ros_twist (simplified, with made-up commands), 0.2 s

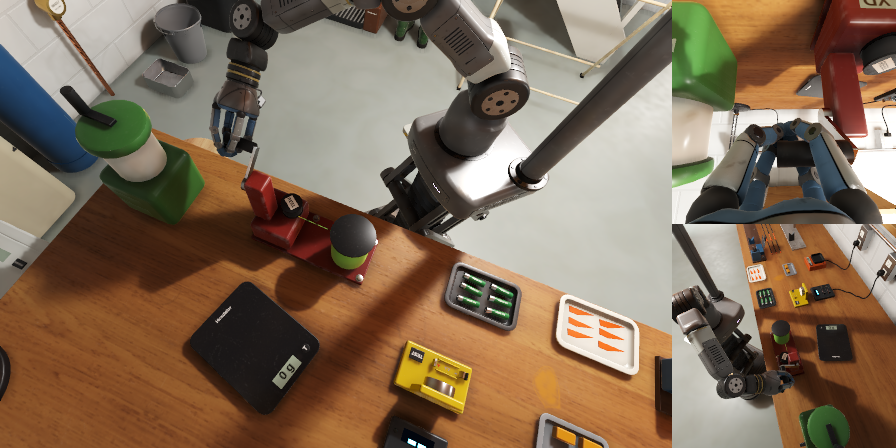R 561 -80 195, 52 57 -64, -20 81 56, 0, tips 0 -4 123, 6 0 122, 0 4 122, -6 0 124. Camera 538 362 721, -20 -38 -90, -93 37 5

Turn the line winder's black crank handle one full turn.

twist: {linear: {x: -0.001, y: 0.003, z: -0.154}, angular: {x: 0.00, y: 0.00, z: 0.00}}
gripper: {position: 0.000}
thumb: {thumb_x: 0.000, thumb_y: 0.000, thumb_z: 0.000}
index: {index_x: 0.000, index_y: 0.000, index_z: -0.006}
middle: {middle_x: 0.000, middle_y: 0.000, middle_z: 0.000}
ring: {ring_x: 0.000, ring_y: 0.000, ring_z: 0.000}
